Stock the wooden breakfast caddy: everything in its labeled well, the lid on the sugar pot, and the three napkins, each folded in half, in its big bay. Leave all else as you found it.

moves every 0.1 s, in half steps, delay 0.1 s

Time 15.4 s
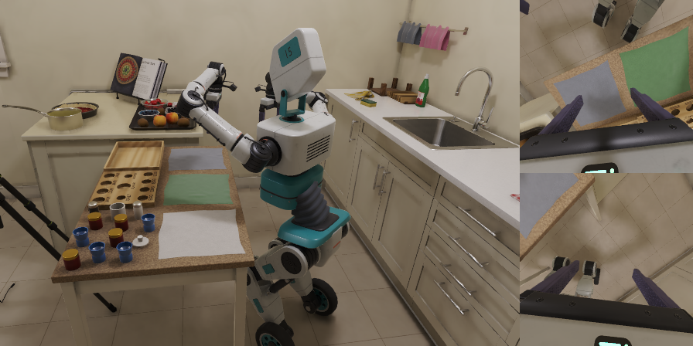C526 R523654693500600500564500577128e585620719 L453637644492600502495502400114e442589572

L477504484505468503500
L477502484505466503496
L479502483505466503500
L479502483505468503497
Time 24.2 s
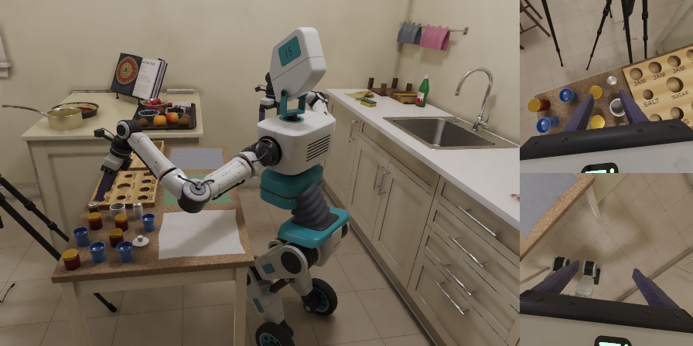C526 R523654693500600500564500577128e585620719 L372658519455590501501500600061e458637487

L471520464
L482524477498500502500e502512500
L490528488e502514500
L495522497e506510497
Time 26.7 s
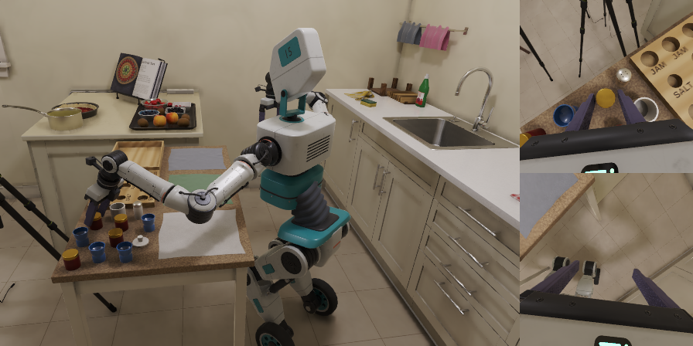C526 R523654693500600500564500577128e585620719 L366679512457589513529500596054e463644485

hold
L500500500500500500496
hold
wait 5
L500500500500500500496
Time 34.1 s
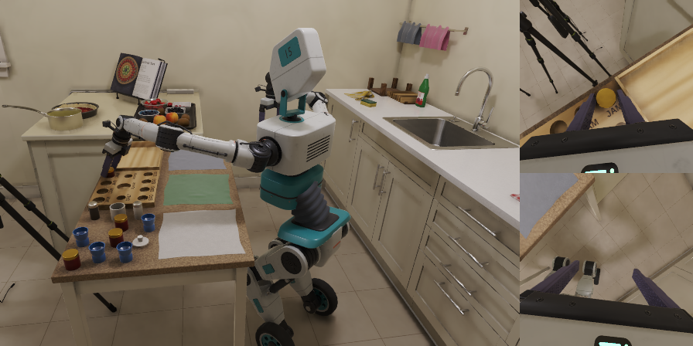C526 R523654693500600500564500577128e585620719 L345677600456589512526500596052e429611541

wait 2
L500494500
L500488500
L500478500
L502468500
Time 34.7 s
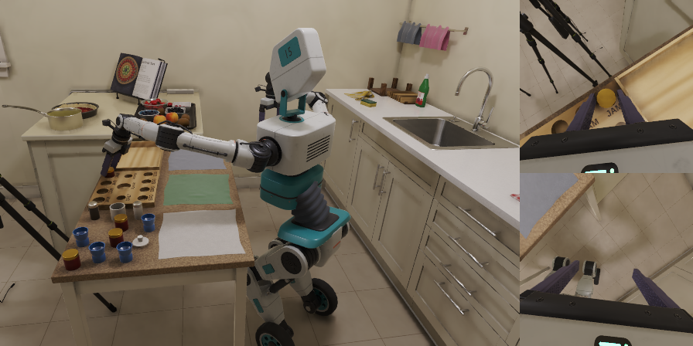C526 R523654693500600500564500577128e585620719 L345675600456589512526500596052e430611541

L502458498
L501450496e508476499
L507454484
L515462469
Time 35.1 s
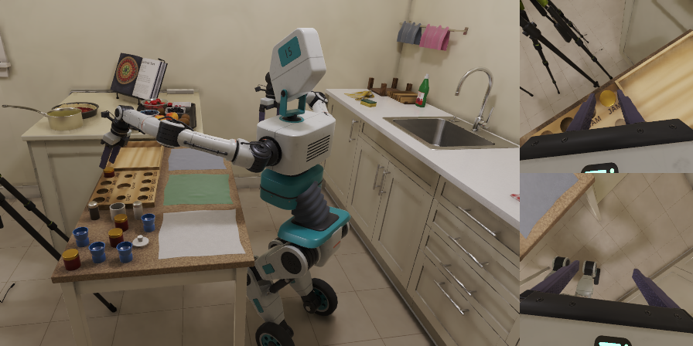C526 R523654693500600500564500577128e585620719 L346665599456589512527500596052e431607540

L523476447500498500500
L533486431500498500504
L539496422
L541500420
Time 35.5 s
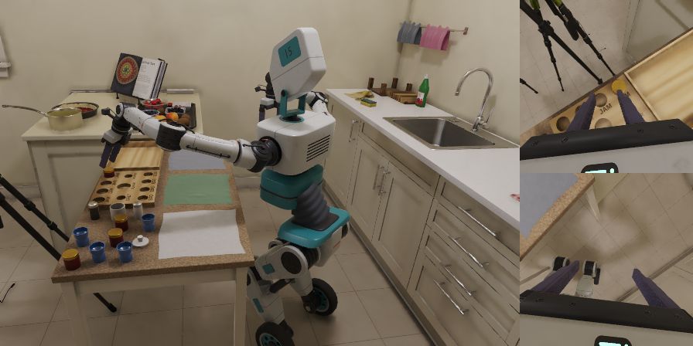C526 R523654693500600500564500577128e585620719 L352661587456589511526500597052e434605528

L540502416
L540500414500498498500
L542500416
L542500416
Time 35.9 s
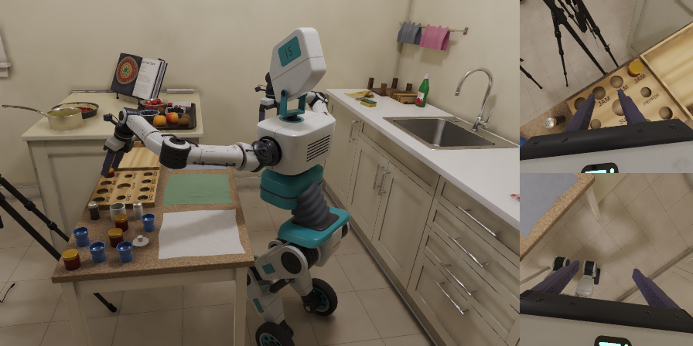C526 R523654693500600500564500577128e585620719 L361661568456589511525500597056e441611508

L540502416
L540502416500498498503
L540500414
L542500414
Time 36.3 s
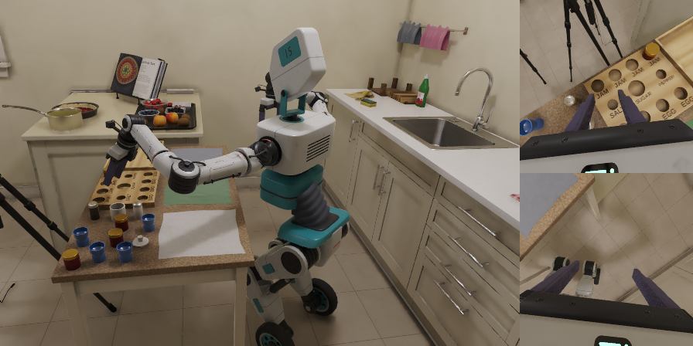C526 R523654693500600500564500577128e585620719 L370661550456589512524500597056e450624494

L542502414
L540502414
L540500414498498498496
L540500416e538554485
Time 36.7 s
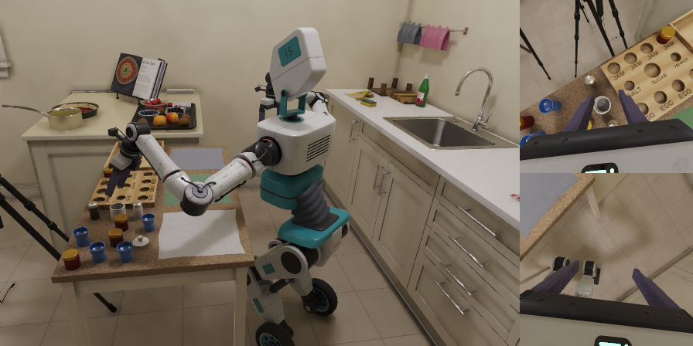C526 R523654693500600500564500577128e585620719 L379661531456589512524500597059e460638486

L539506422e542544485
L534510429500498498506e547524480
L525516445e541510481
L516518465
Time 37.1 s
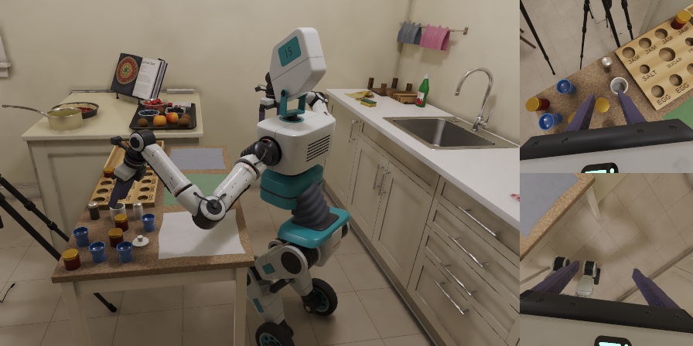C526 R523654693500600500564500577128e585620719 L387662515456589511523500597055e470648482

L507516483
L501514494
hold
L500502500
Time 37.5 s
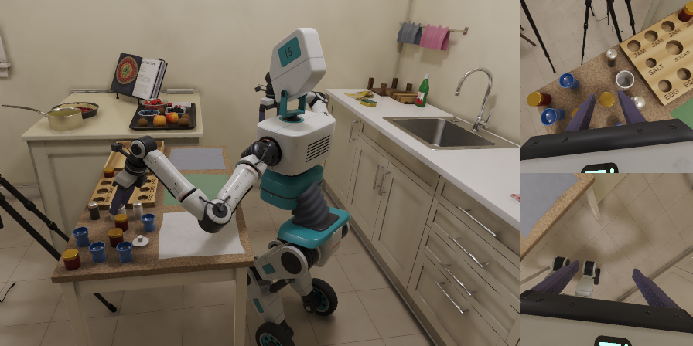C526 R523654693500600500564500577128e585620719 L389666511456589511523500597055e474650480

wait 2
L500504500
L500510500
L500516500
L500522500
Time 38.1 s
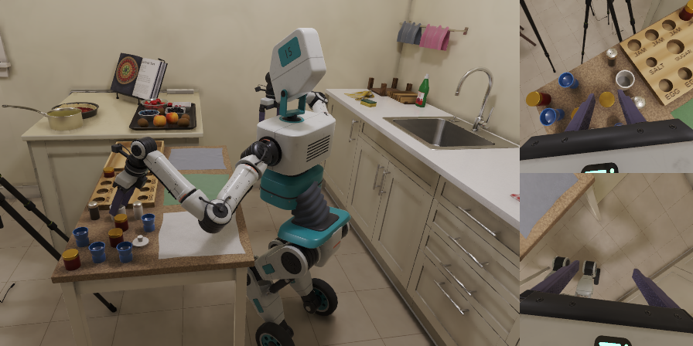C526 R523654693500600500564500577128e585620719 L389667511456589510523500597055e475650480

L500526500
L500528500
L500530500e514516500
L500528500e511516502
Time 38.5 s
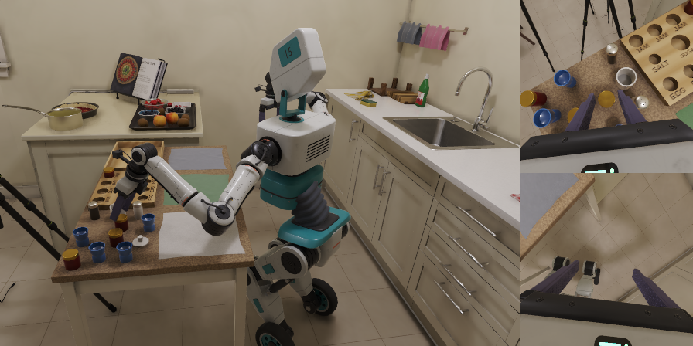C526 R523654693500600500564500577128e585620719 L389672511456589510523500597055e477651479

L500524500
L500520500
L500516500
L500510500
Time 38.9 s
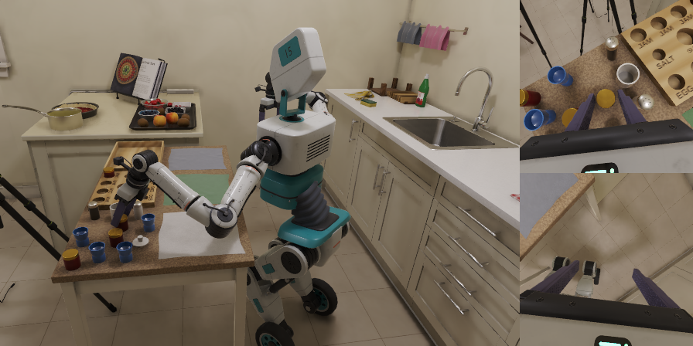C526 R523654693500600500564500577128e585620719 L389678511456589510523500597055e479654480

hold
hold
hold
L500500500500500500496
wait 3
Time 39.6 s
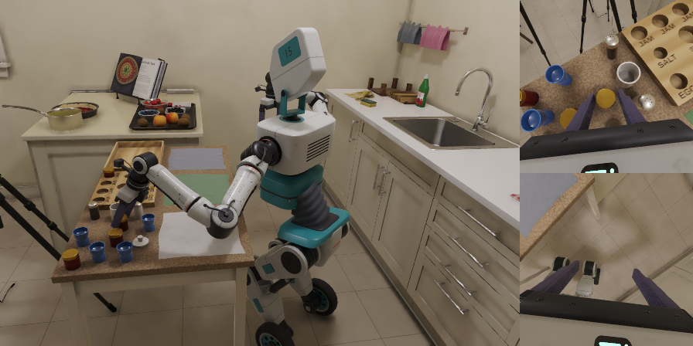C526 R523654693500600500564500577128e585620719 L389679511456589510523500597055e480654479

hold
L500500500500500500496
hold
L500500500500500500496
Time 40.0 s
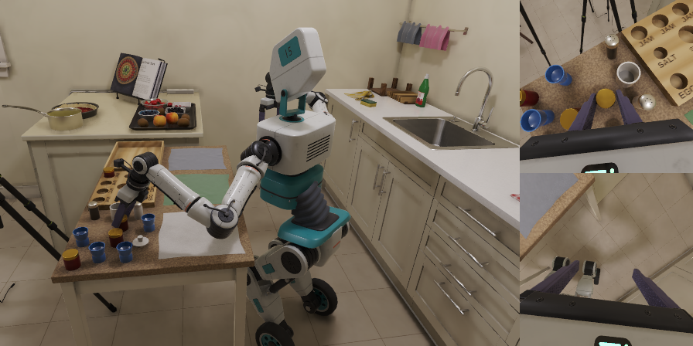C526 R523654693500600500564500577128e585620719 L389679511456589510523500597047e480654479

hold
L500500500500500500496
hold
L500500500500500500496
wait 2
L500496500
L500490500
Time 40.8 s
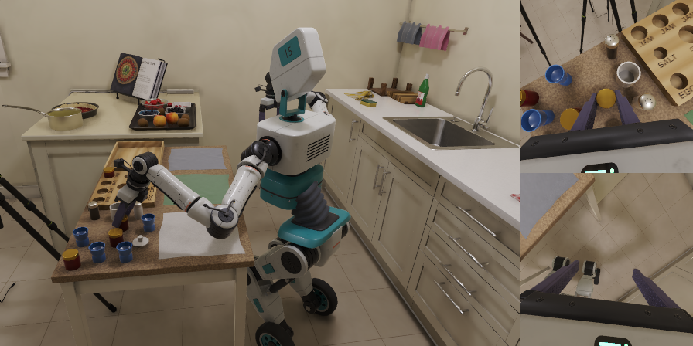C526 R523654693500600500564500577128e585620719 L389679511456589510523500597042e480654479

L500482502
L500472500
L502460500
L500452500e478488504
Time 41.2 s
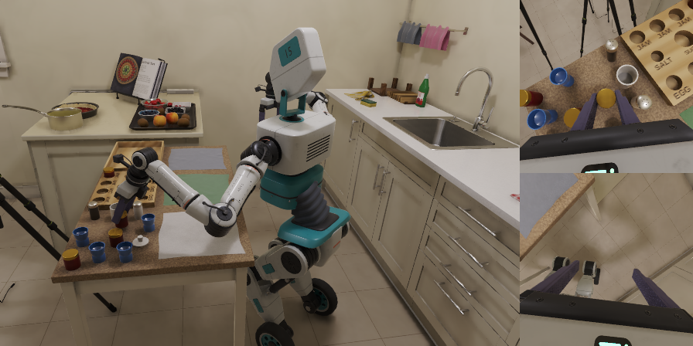C526 R523654693500600500564500577128e585620719 L389674511456589510523500597042e478652479

L498446502e473486507
L497444507e469480507
L489452518
L480464534
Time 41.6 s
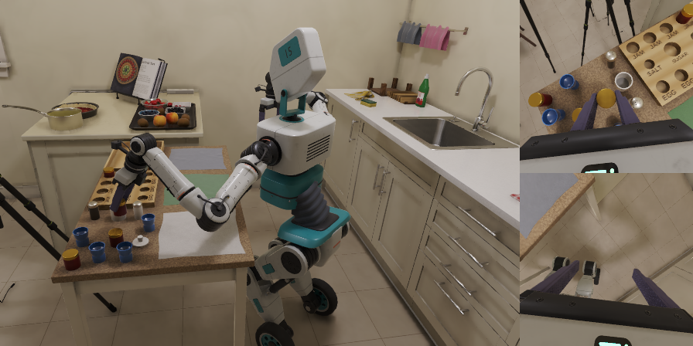C526 R523654693500600500564500577128e585620719 L388662512456589511523500597042e473649481

L470478552
L463490565
L458496572
L456498577
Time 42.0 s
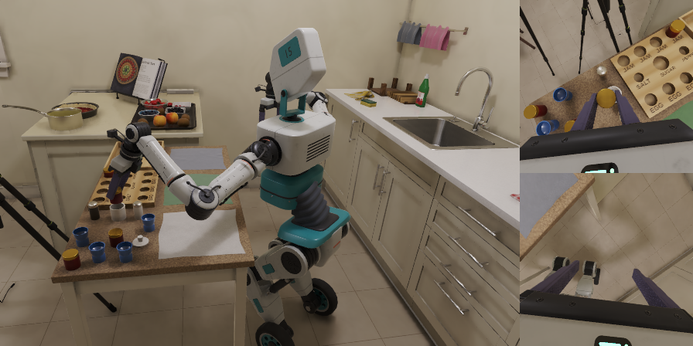C526 R523654693500600500564500577128e585620719 L381658525457589510523500597042e464640483

L457500579
L457500579
L457498579
L455498577
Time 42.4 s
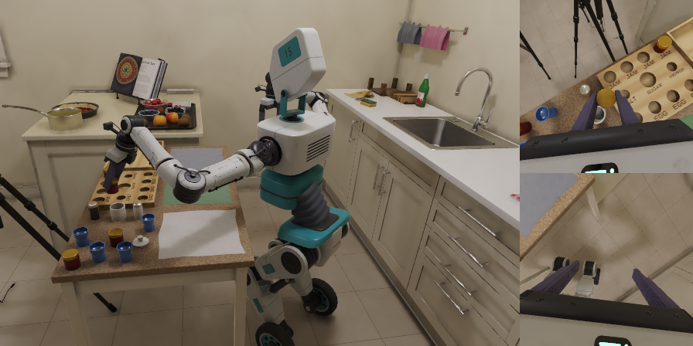C526 R523654693500600500564500577128e585620719 L371658542457590510523500597042e454629489

L455500577
L456500577e460456552
L457498579e460454560
L455496577e464458563
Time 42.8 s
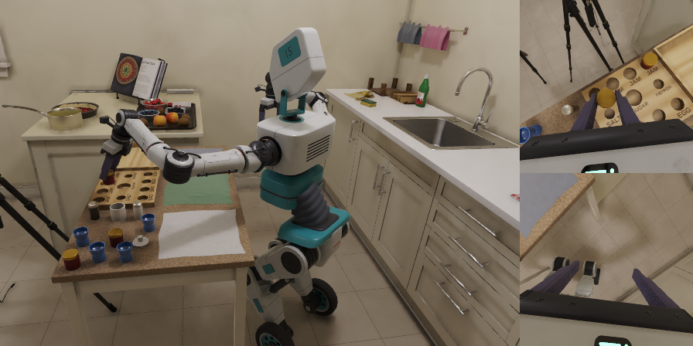C526 R523654693500600500564500577128e585620719 L362658559457590510523500597042e444619501

L456500577
L458500574
L463504565
L468514552
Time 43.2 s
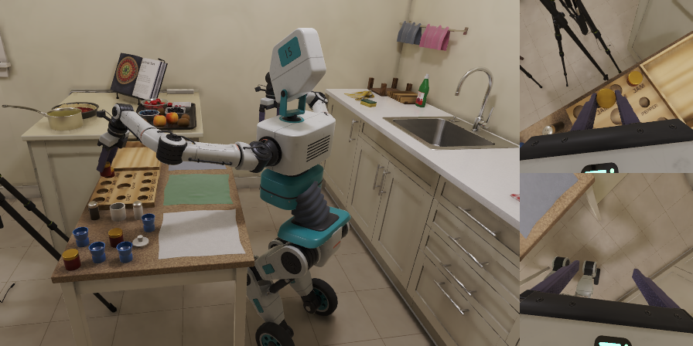C526 R523654693500600500564500577128e585620719 L352659576457590510523500597042e436611516

L480526534
L489536518
L495538507
L498536502
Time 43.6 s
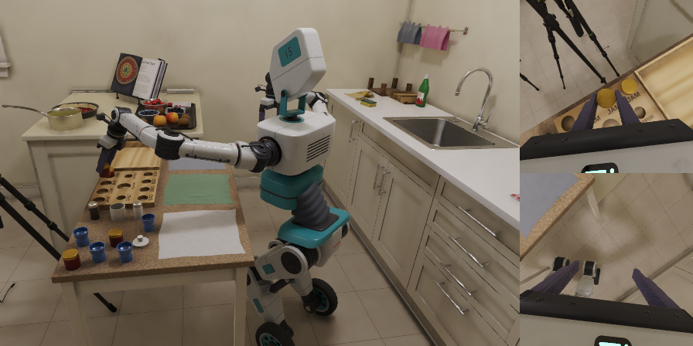C526 R523654693500600500564500577128e585620719 L348665583456589510523500597042e433612525

L500526498
L502516500
L502508500
hold
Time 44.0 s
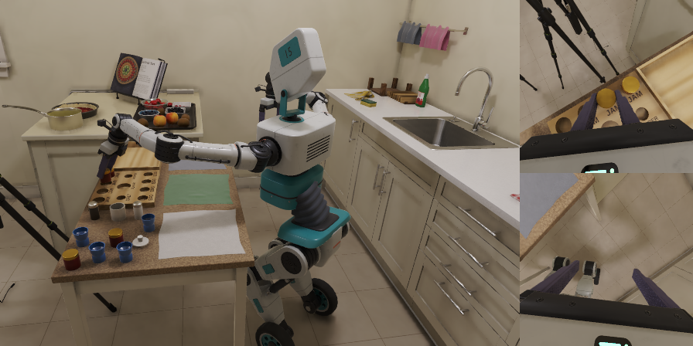C526 R523654693500600500564500577128e585620719 L348671583456589510523500597042e432614524

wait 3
L498502500
L498506500
L500508500
L500510500
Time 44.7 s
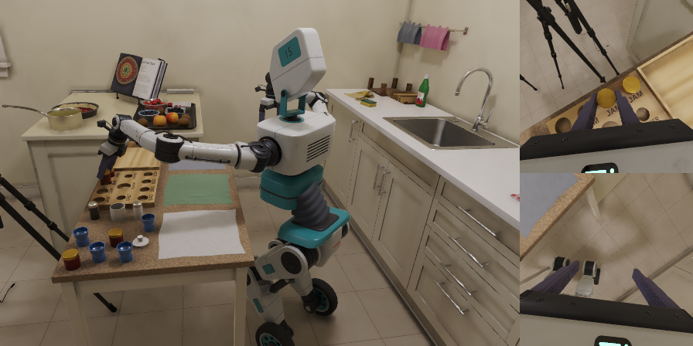C526 R523654693500600500564500577128e585620719 L348671583456589510523500597042e432614524

L500514498
L500516498
L500514500
L500512500
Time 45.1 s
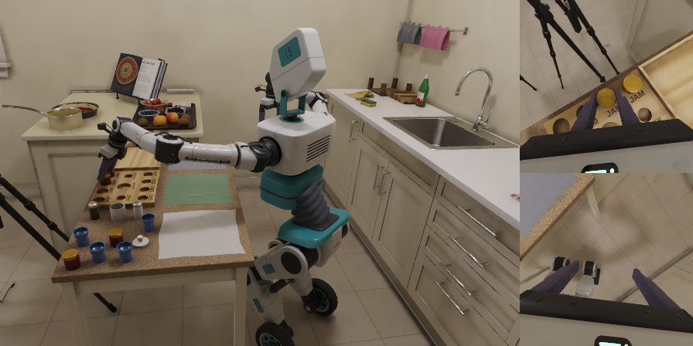C526 R523654693500600500564500577128e585620719 L348674582456589510523500597042e432615524

L500510500
L500508500
hold
L500502502
